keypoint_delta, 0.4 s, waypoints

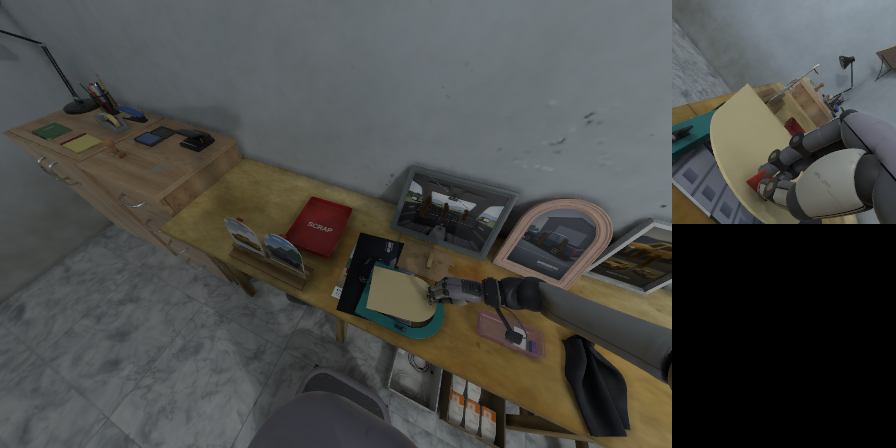R 253 578 209, -41 91 10, -87 -42 27, 0, tips 13 35 104, 20 45 106, 6 46 105, -8 34 49. Base. Head 25 51. Camera 672, 0 78 62, 100 0 0

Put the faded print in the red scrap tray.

R503462504500500499500499499t501513494i498492497m499493496r500501499 B500500500
